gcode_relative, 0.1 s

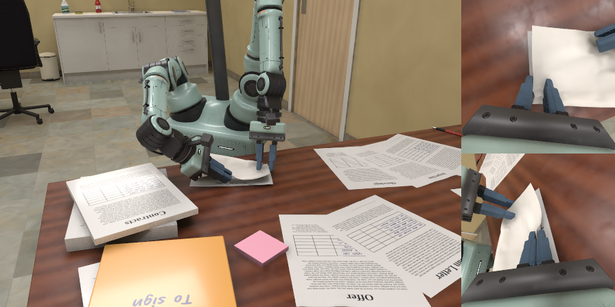R 334 252 22, -55 55 -63, 84 33 -44, 5. L 220 320 17, 29 7 -95, 22 -98 0, 23. Camera 1157 664 472, -83 -40 -39, -43 90 0

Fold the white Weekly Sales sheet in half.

T1 G91 G1 X-0.2 Y0.5 Z3.6 A0.1 B-0.3 C0.1 S17.8
T2 G91 G1 X0.0 Y0.0 Z0.0 A0.0 B0.0 C0.0 S23.0
